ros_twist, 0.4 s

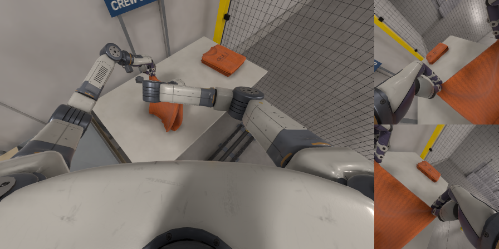R 547 49 1121, 19 -14 -97, 79 -56 23, 0, tips 15 40 125, 21 51 126, 5 51 125, -13 47 122, -28 49 109. L 698 199 1121, 14 -19 -97, -59 77 -23, 0, tips 16 -39 124, 22 -51 126, 8 -50 126, -13 -47 121, -28 -49 110. Base. Head 0 63. Camera 113 0 1626, 45 0 -89, 0 -100 0

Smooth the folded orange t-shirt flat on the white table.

right_twist: {linear: {x: -0.004, y: 0.002, z: 0.073}, angular: {x: -0.08, y: -0.14, z: 0.00}}
right_gripper: {position: 0.000}
right_thumb: {thumb_x: 0.000, thumb_y: 0.000, thumb_z: 0.000}
right_index: {index_x: 0.000, index_y: 0.000, index_z: 0.000}
right_middle: {middle_x: 0.000, middle_y: 0.000, middle_z: 0.000}
right_ring: {ring_x: 0.000, ring_y: 0.000, ring_z: 0.000}
right_little: {little_x: 0.000, little_y: 0.000, little_z: 0.000}
left_twist: {linear: {x: -0.003, y: 0.002, z: 0.073}, angular: {x: -0.13, y: -0.10, z: 0.00}}
left_gripper: {position: 0.000}
left_thumb: {thumb_x: 0.000, thumb_y: 0.000, thumb_z: 0.000}
left_index: {index_x: 0.000, index_y: 0.000, index_z: 0.000}
left_middle: {middle_x: 0.000, middle_y: 0.000, middle_z: 0.000}
left_ring: {ring_x: 0.000, ring_y: 0.000, ring_z: 0.000}
left_little: {little_x: 0.000, little_y: 0.000, little_z: 0.000}
cmd_vel: {linear: {x: 0.000, y: 0.000}, angular: {z: 0.000}}
head: {pan: 0.00, tilt: 0.00}
